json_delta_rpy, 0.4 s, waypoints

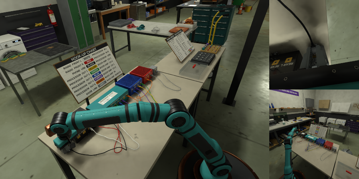R 918 317 48, 17 -6 -98, 31 95 0, 12. Base. Camera 362 738 815, 27 -78 -57, -96 -29 -5

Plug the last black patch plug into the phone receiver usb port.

{"arm": {"position": {"x": 10.6, "y": -3.5, "z": 0.0}, "rotation": {"roll": -0.1, "pitch": -0.2, "yaw": 0.0}, "grip": 0.00}}
